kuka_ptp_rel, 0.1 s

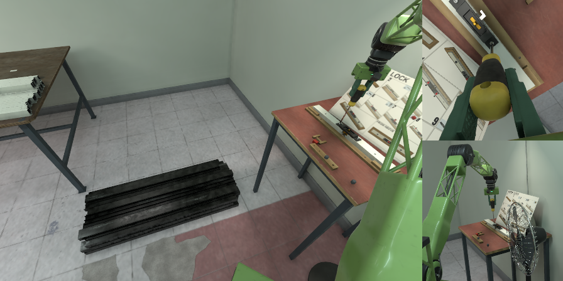R joints 1 41 78 0 62 -20, 973 -16 1047, 0 0 -100, -33 94 0, 31. Torso joints 595. Camera 13 231 1519, 63 31 -71, 44 -90 0

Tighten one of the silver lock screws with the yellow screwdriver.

PTP_REL {A1 -0.08, A2 -0.02, A3 0.10, A4 0.00, A5 -0.06, A6 -8.80}
GRIP(0.4)
